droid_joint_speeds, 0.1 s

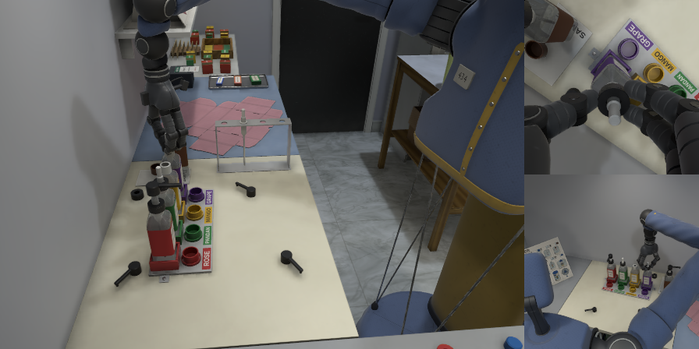R joints 108 38 -110 90 -81 15 23, 843 -282 194, -1 2 -100, -46 89 2, 26, tips 0 -25 176, 15 23 177, -15 24 178. Torso joints 688. Base. Camera 848 684 710, -22 -80 -55, -96 26 0

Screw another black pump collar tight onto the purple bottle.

[0.00, 0.03, 0.04, 0.04, -0.02, -0.04, 1.76, 0.93, 0.000, 0.000, 0.000, 0.000, 0.000, 0.000, 0.000, 0.000, 0.000, -0.011, 0.000, 0.000, 0.00]
